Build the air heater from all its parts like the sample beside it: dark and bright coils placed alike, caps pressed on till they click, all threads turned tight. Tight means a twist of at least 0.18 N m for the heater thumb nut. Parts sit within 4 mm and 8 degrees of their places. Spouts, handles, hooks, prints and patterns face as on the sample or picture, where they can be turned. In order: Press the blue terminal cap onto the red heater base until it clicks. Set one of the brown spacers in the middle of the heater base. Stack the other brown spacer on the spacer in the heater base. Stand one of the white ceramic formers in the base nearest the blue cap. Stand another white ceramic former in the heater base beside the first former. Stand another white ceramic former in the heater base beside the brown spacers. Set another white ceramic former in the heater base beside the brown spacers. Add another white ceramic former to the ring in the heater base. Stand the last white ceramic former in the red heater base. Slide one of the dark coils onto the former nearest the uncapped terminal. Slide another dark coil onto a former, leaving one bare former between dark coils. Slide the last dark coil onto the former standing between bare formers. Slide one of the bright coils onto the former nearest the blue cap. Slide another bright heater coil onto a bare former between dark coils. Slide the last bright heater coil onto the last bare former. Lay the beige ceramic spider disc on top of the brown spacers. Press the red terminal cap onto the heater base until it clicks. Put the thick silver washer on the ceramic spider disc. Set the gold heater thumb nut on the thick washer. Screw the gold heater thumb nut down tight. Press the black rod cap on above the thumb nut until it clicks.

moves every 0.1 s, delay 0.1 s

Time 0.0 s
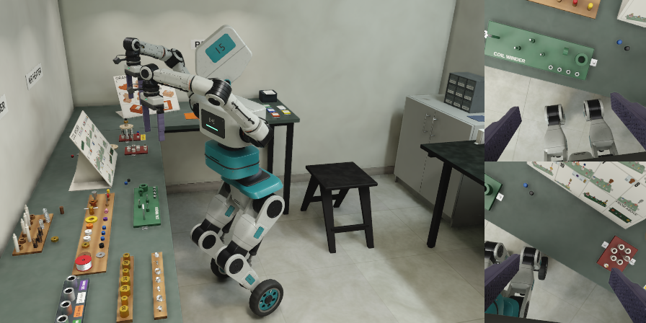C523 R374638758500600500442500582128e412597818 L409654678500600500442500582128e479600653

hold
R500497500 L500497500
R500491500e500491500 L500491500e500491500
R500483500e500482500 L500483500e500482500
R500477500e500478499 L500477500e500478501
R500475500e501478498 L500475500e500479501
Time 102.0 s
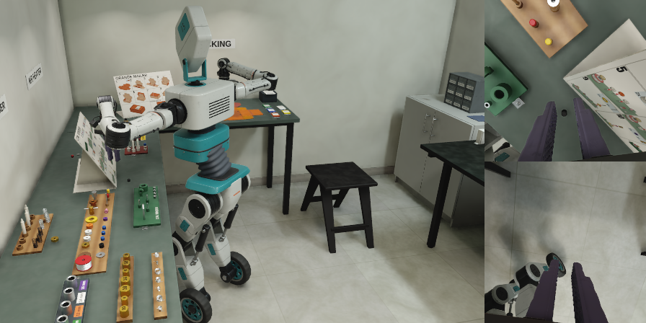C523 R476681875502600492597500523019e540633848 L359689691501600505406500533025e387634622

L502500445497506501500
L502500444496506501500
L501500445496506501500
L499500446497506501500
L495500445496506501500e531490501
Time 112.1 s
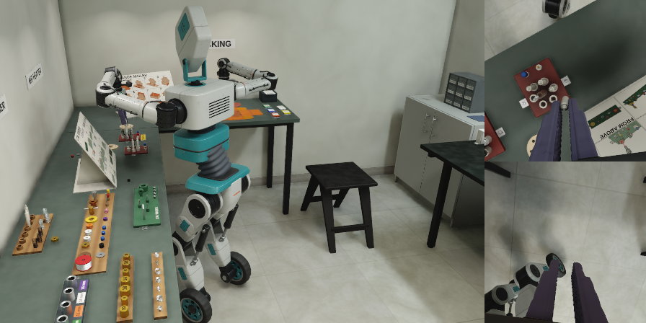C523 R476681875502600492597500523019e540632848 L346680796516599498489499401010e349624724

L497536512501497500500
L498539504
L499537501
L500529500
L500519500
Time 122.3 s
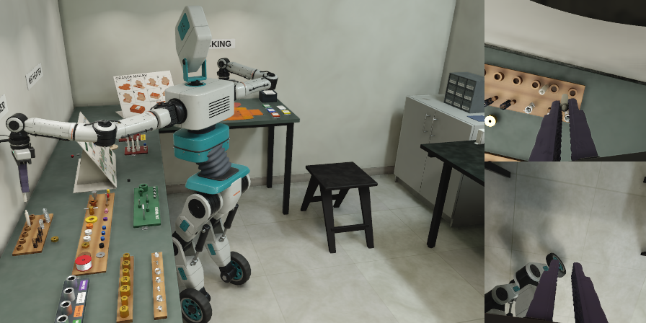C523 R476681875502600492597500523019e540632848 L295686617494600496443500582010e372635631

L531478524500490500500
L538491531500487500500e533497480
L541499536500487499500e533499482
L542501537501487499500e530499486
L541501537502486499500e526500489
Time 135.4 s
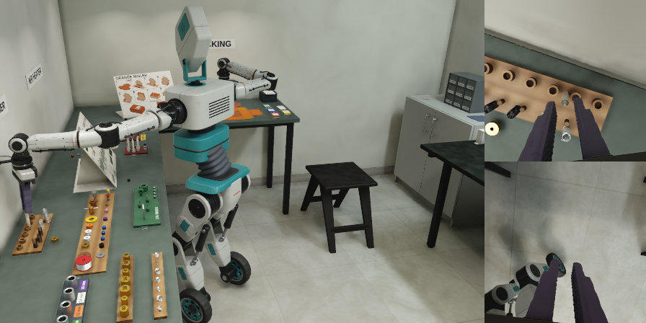C523 R476681875502600492597500523019e540633848 L298705606494600495436500577025e375636629

L500512500
L500507500
L500504500
hold
hold
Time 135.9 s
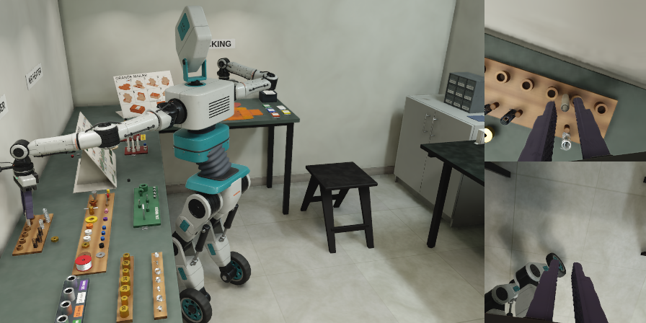C523 R476681875502600492597500523019e540633848 L298710606494600495436500577025e375637629

L500500500500500500484
hold
hold
hold
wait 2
L500493500
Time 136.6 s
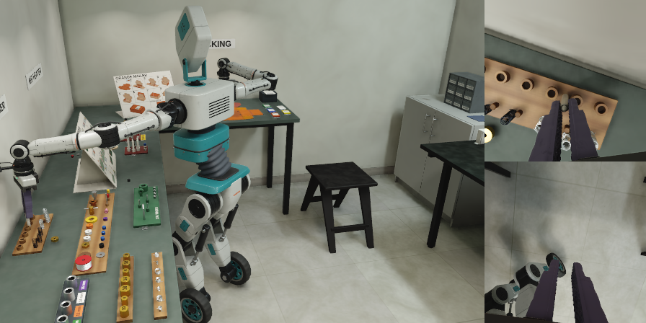C523 R476681875502600492597500523019e540633848 L298710606494600495436500577010e375637629

L500485500
L500473500
L500462500
L500455500
L501453501
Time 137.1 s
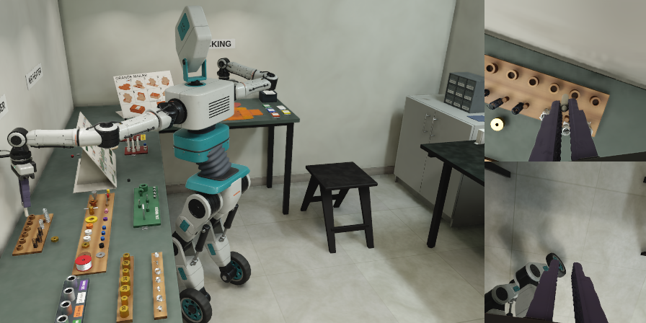C523 R476681875502600492597500523019e540633848 L298696606494600495436500577010e375636629

L505455507
L510459515500499500500
L519471526500498500500
L527483534500497499500
L529493536500497499500e519519490
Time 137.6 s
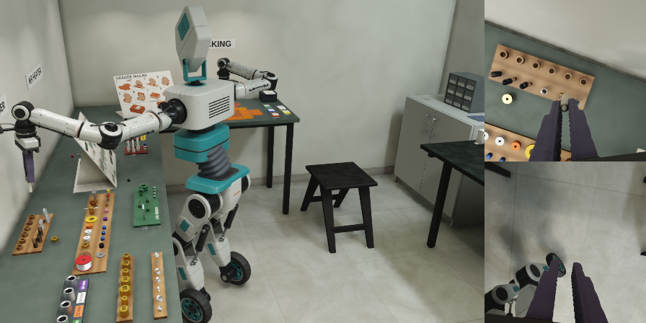C523 R476681875502600492597500523019e540633848 L305675615493600495434500575010e377636628

L527499535500497499500e518515491
L527502536501497499500e520505490
L530502539501497499500e520498490
L533501543501497499500e520497491
L534501544501497499500e517497493
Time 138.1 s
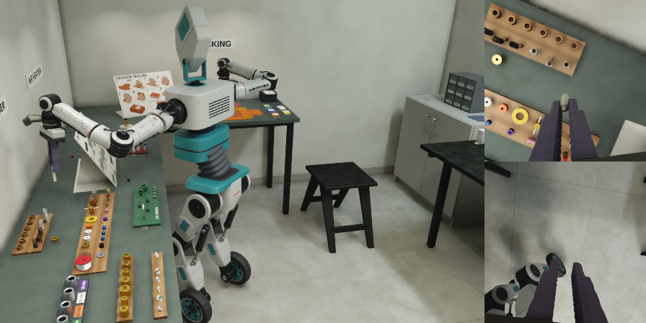C523 R476681875502600492597500523019e540633848 L320674635493600493430500571010e388641622

L533501544502497499500e514492494
L533501544502497498500e513489494
L534501544501497498500e507486496
Re500499499 L534501544501497499500e505485498
Re500500499 L534502544502496499500e501485500
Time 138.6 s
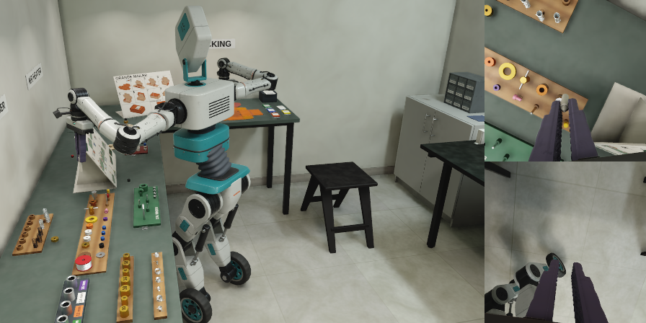C523 R476681875502600492597500523019e540633848 L340674660493599492425500566010e396635619

L533502545502496498500e494489502
L532502546502497498500e484494506
L530501547501497499500
L528501548501497499500
L525501550501497498500
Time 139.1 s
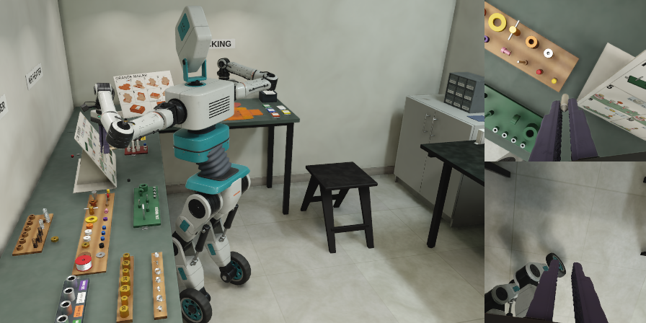C523 R476681875502600492597500523019e540633848 L355674682493599493421499562010e389632621

L521501552501496498500
L517502553501496498500
L514502553501496498500e447502553
L509501554501496499500e456493554
L505500554501497499500e465484554
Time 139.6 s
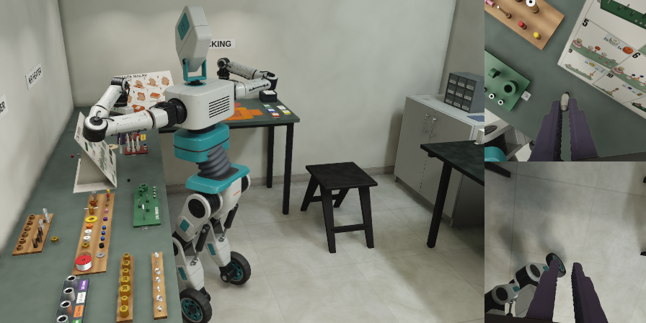C523 R476681875502600492597500523019e540633848 L365674711495600493417500556010e359634643

L501500554501497499500e474479551
L497500554501496500500e481475547
L494500553501496500500e488471545
L491500553501497500500e491478545
L490500553502497500500
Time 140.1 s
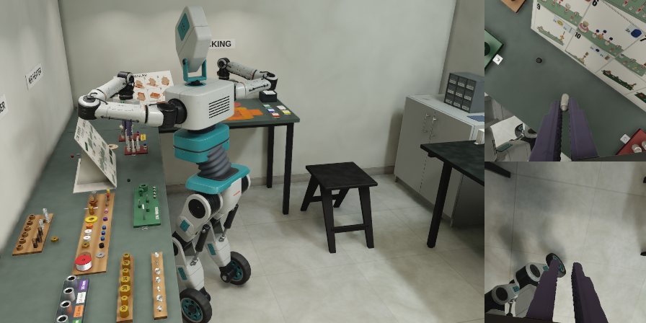C523 R476681875502600492597500523019e540633848 L363674740496600492413501550010e345622672

L490500553502497500500
L490500553501497500500
L491501553501497500500
L490501553501497500500
L490500553501496500500
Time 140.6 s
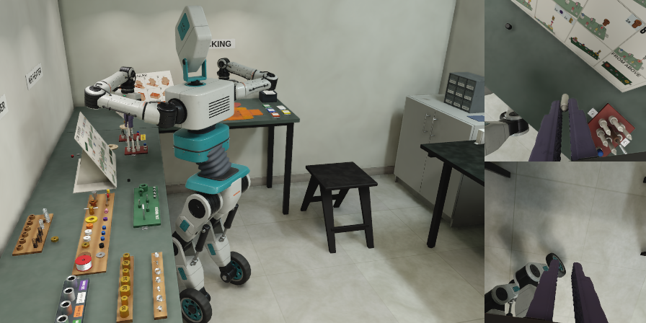C523 R476681875502600492597500523019e540633848 L358674772497600492410501544010e344618705

L490500553501496500500
L490501552502497500500
L489501552502497501500
L489503552501497501500
L490508550501497500500
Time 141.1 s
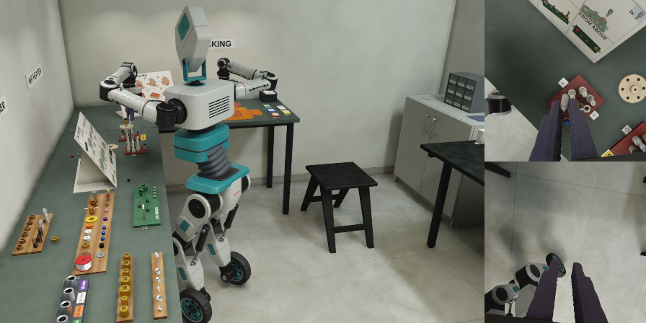C523 R476681875502600492597500523019e540633848 L354674798497600492407500538010e352618727

L491516542501498500500
L493525529501499501500
L494532517502499501500
L496537508
L498538503
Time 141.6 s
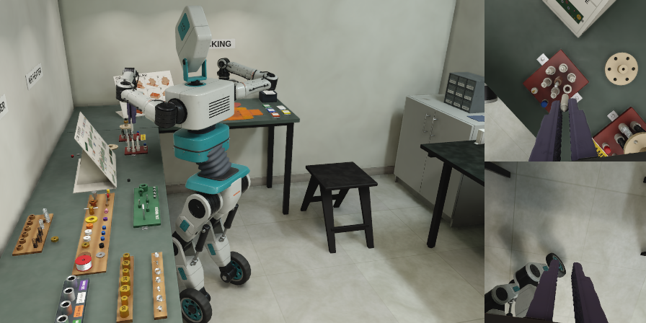C523 R476681875502600492597500523019e540633848 L350687815497600492406500534010e364624746

L499537501
L499531500500500500500
L500522500
L500513500
L500506500
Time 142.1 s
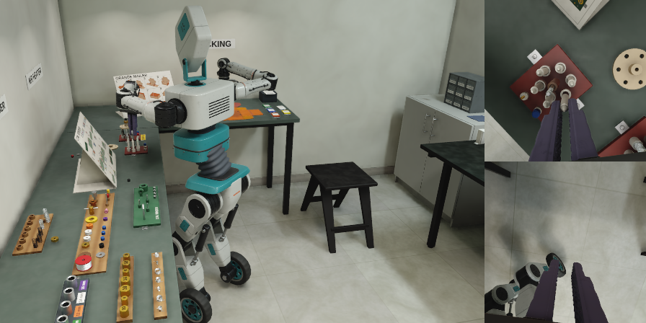C523 R476681875502600492597500523019e540633848 L350703816497600492406500535010e363633747

L499502500
hold
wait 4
L500499500
hold
hold
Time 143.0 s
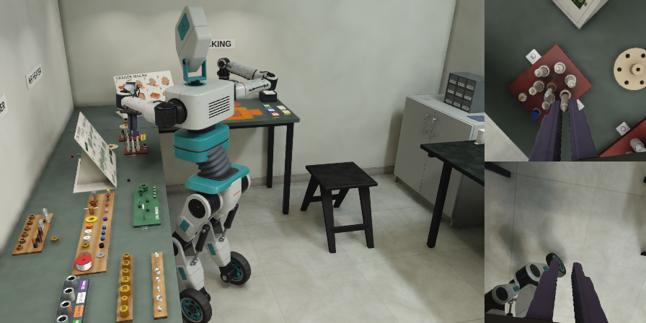C523 R476681875502600492597500523019e540633848 L350704816497600492406500535010e363634747

hold
L500504500
L501507500
L501508500
L500508500
L500508500
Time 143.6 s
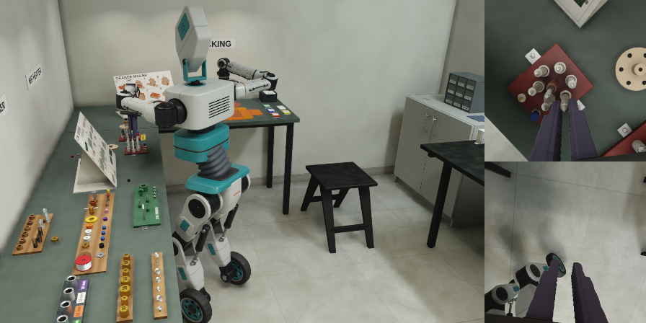C523 R476681875502600492597500523019e540633848 L350706816497600492406500535010e363635747

L500507500
L500507500
L500506500
hold
L500501500
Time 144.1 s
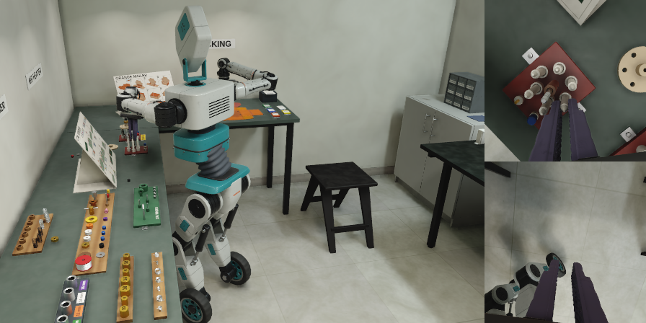C523 R476681875502600492597500523019e540633848 L350710816497600492406500535010e363637747

hold
hold
L500500500500500500506
hold
hold
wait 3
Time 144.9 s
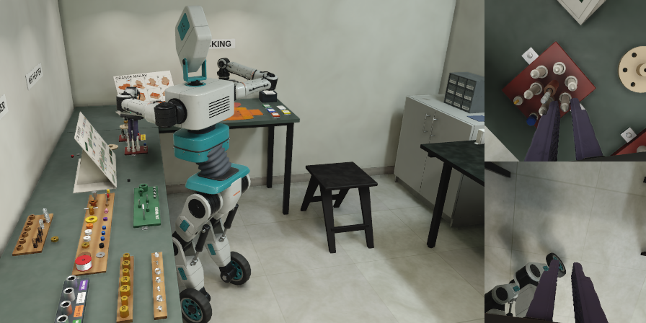C523 R476681875502600492597500523019e540633848 L350710816497600492406500535016e363637747

hold
hold
hold
hold
L500494500
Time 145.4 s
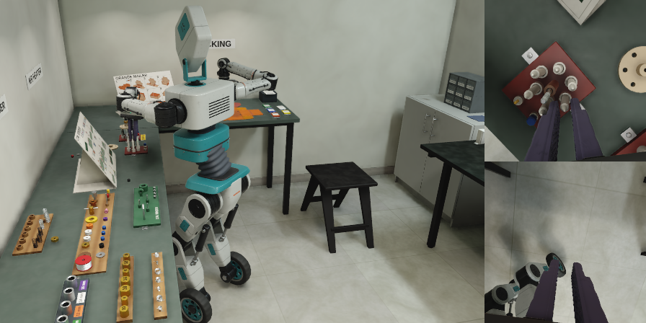C523 R476681875502600492597500523019e540633848 L350710816497600492406500535016e363637747

L500485500
L500472500
L501462499
L502455497
L503455492500498500505
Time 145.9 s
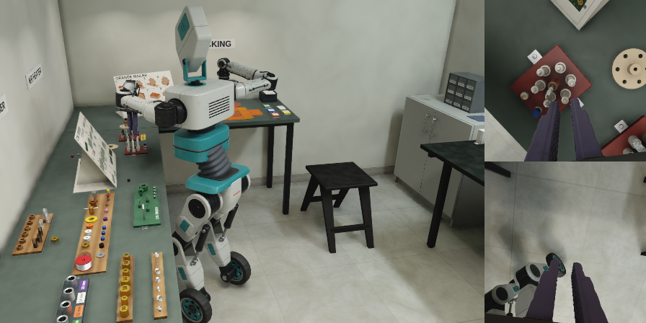C523 R476681875502600492597500523019e540633848 L350699816497600493406500535016e363631746

L508463479501495500500
L514474465501493499500
L517486456501491499500
L519496452501489499500
L520500450501489499500e479496452
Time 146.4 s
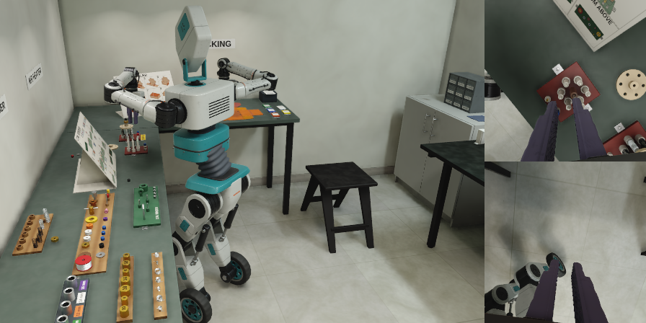C523 R476681875502600492597500523019e540633848 L356681802498600495403499525021e353621731

L520501450501489498500
L520501450501489498500
L518501450501489499500
L515501449501488499500
L513501448501488499500
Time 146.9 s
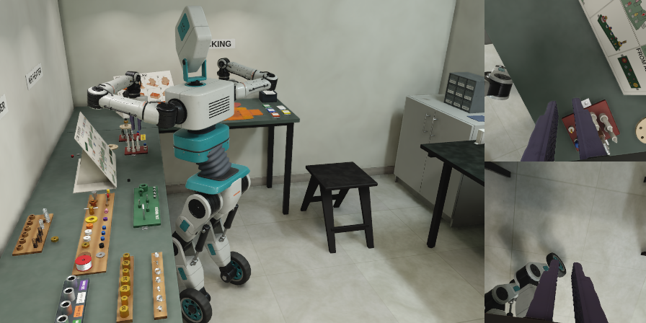C523 R476681875502600492597500523019e540633848 L366681774499600498400499504021e344620704

L510501447501488499500
L506501447501488499500
L502501447501488499500
L498501447501488500500e516504439
L494501447501488500500
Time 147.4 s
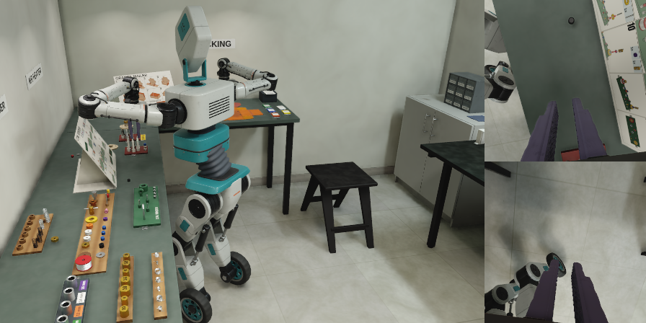C523 R476681875502600492597500523019e540633848 L370681745499600502402500482021e345623673

L492500447501488500500
L489500448501488500500
L486501448501488500500
L484501448501488500500
L484500449500488501500
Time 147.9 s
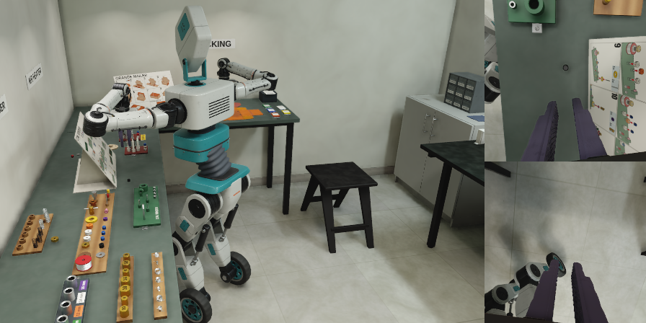C523 R476681875502600492597500523019e540633848 L365681716498600506409500460021e364630639

L484500449500488501500
L484500449501488501500e553519471
L484501448501488501500e550518479
L483501448501488501500e546512485
L483501449501488501500e546500487
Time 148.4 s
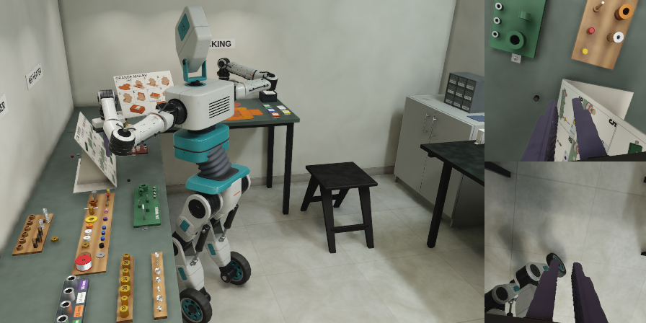C523 R476681875502600492597500523019e540633848 L356681688495600508420501440021e393640620

L484500449500488502500e542489491
L483499448500488502500e536488494
L483499448500488502500
L483500449500488502500
L483500449501488502500
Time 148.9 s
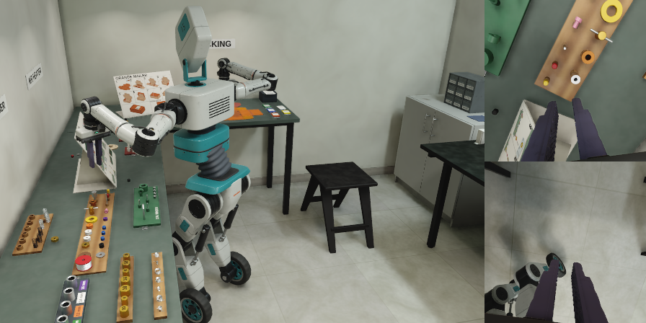C523 R476681875502600492597500523019e540633848 L347681659491599509436501423021e415638615

L484500449501488502500e511501500
L484500449500488502500e505503500
L484501448500488502500e501501500
L484500448500488502500e498500500
L483500449500488502500e494499500
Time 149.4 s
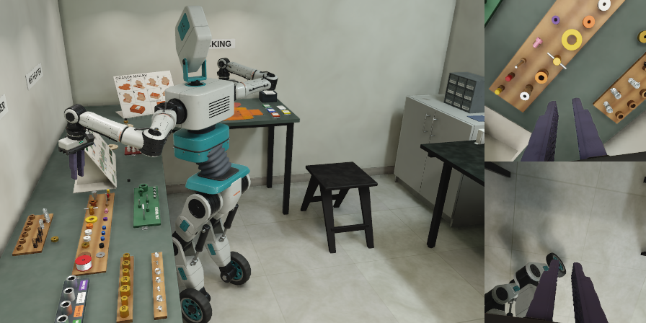C523 R476681875502600492597500523019e540633848 L339681630485599508456501410021e419638615

L482500449500488503500e490498500
L483500449499488503500e486497500
L483500449499488502500e483497501
L483500449499488502500e478496501
L482501449499488502500e475496502
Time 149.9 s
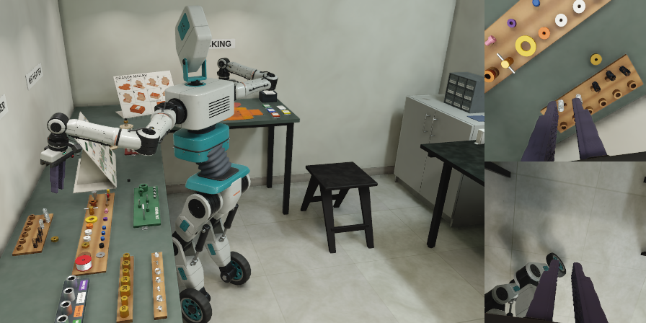C523 R476681875502600492597500523019e540633848 L330681601480598506477501403021e413636615

L482502449499488503500
L483505451499489503500
L486516461499491502500
L489526474499493501500
L493533485
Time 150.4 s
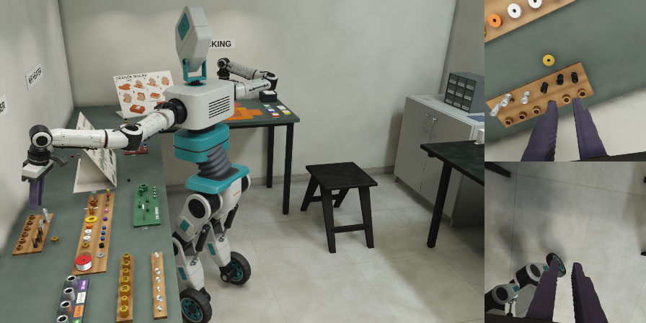C523 R476681875502600492597500523019e540633848 L322685575476597502498501400021e397634618

L496536494
L498536498499499501500
L499534500e504513499
L500526500
L499516501
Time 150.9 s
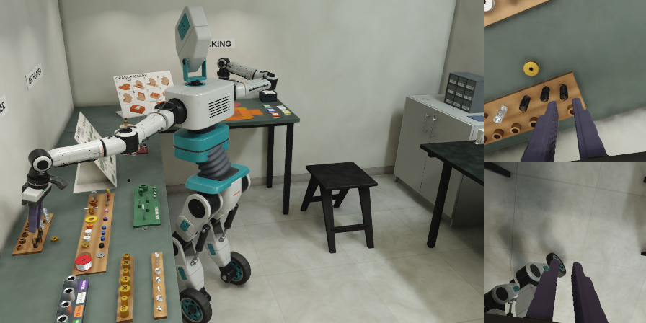C523 R476681875502600492597500523019e540633848 L320704571475597500502500400021e395639619

L500508500
hold
hold
hold
L499503501
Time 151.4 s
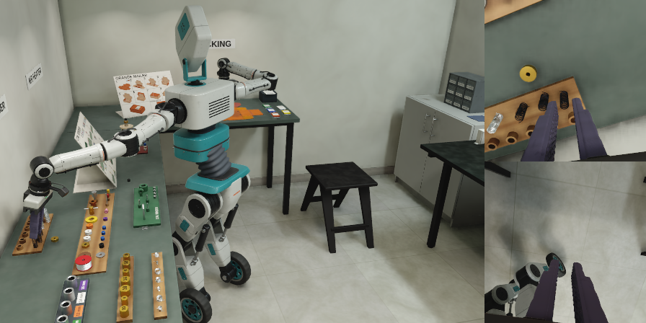C523 R476681875502600492597500523019e540633848 L320709571475597500502500400021e395640619

L499507501
L500512501
L500514501
L500512500
L499509500
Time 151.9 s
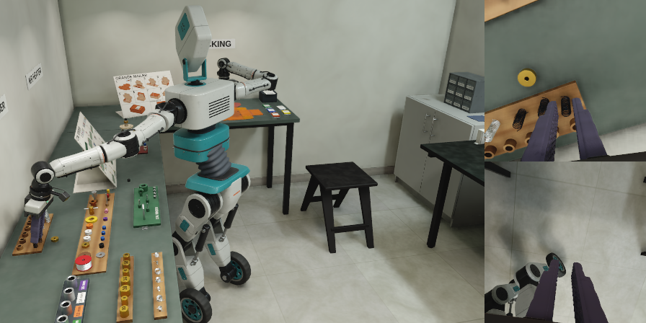C523 R476681875502600492597500523019e540633848 L320714571475597500502500400021e394641619

L500505500
L500503500
hold
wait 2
L500500500500500500491
hold
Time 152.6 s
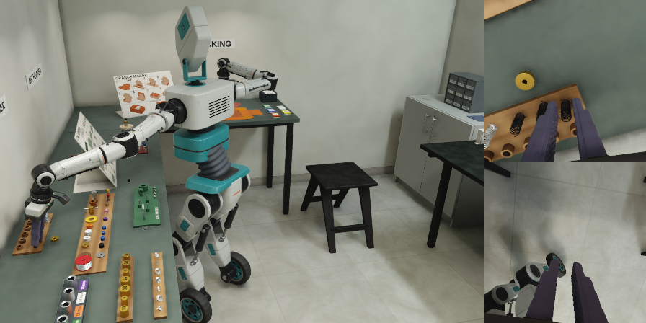C523 R476681875502600492597500523019e540633848 L320716571475597500502500400021e394642620

hold
hold
hold
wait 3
L500493500
L500485500
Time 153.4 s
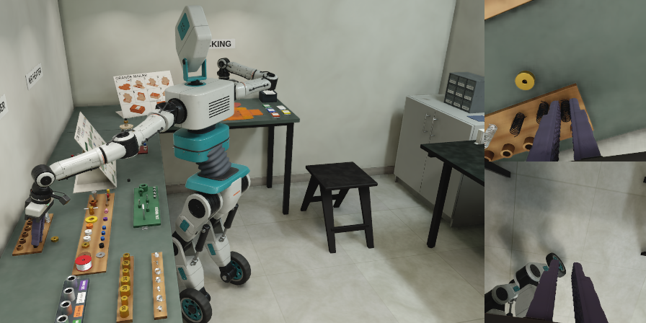C523 R476681875502600492597500523019e540633848 L320716571475597500502500400014e394642620

L501473500
L500462500
L500455502
L501454505e502491498
L504457514500501499500e510495496
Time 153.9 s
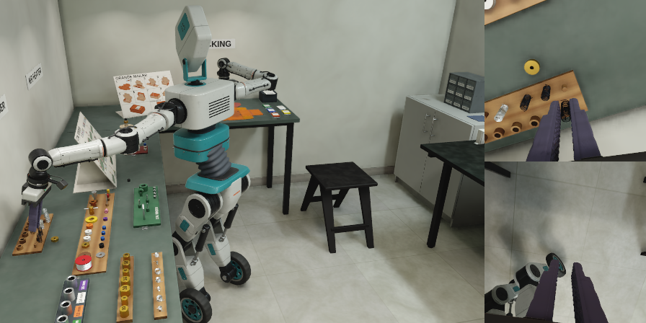C523 R476681875502600492597500523019e540633848 L320699571475597500502500400014e395637619

L507463526
L511474538500502499500
L515487547
L516494552501502499500e533504495
Re500501500 L515497554501503499500e525506498
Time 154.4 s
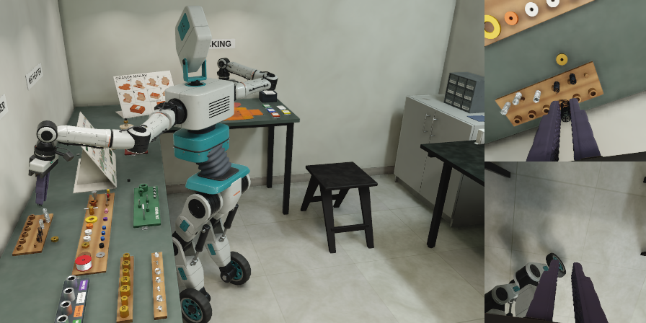C523 R476681875502600492597500523019e540633848 L325682587476597499499499400014e408635616

L515497554e521506499
L515498553502502498500e516502499
Re500500500 L515498553502502498500e511502500
L515497554501503498500e509502500
L514497554e506501500
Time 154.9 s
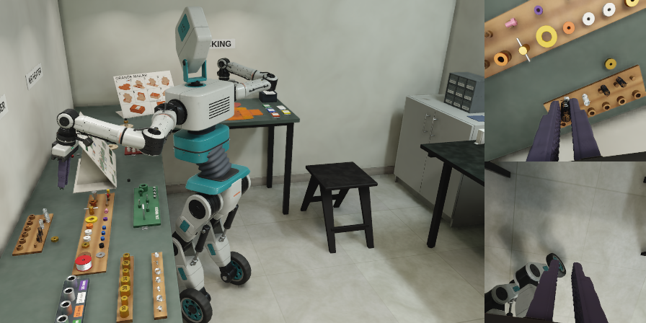C523 R476681875502600492597500523019e540633848 L333680616478597500496499400014e420637615

L515498553502502498500e500501500
L514498554502503498500e495501500
L513498554e491499500
L513498554501502499500e486500500
L513498554501503499500
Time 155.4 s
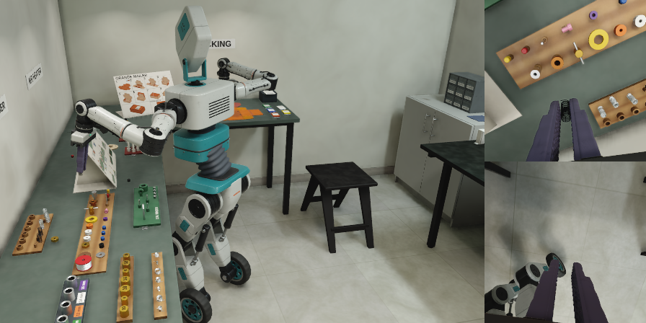C523 R476681875502600492597500523019e540633848 L341678645479598501491499400014e419637615

L512498554
L512498554501502499500
L511499554501503498500
L510500553e453498510
L508500553501502500500
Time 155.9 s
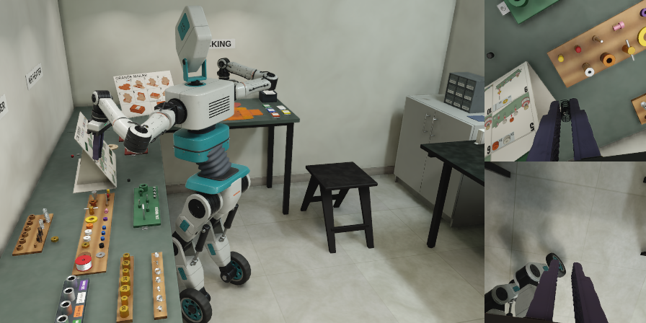C523 R476681875502600492597500523019e540633848 L348677678481598502487499401014e398634618

L508500554501502500500
L508501554501502499500
L506502554501502500500
L505502553501502500500
L504502554501503500500e450498548
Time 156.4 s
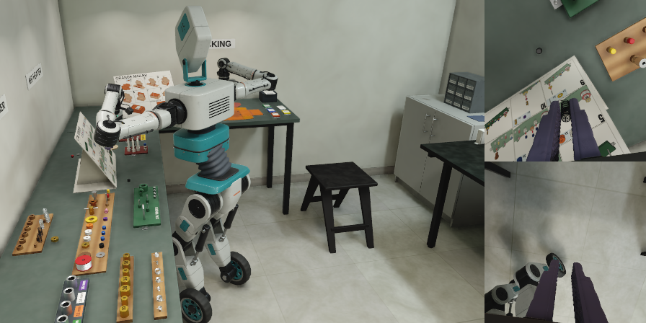C523 R476681875502600492597500523019e540633848 L352678704481598503484499401014e372633631

L504503554
L504503554501502501500
L504503554501502501500
L505503554501502501500e476491555
L505503554501503501500e483486552
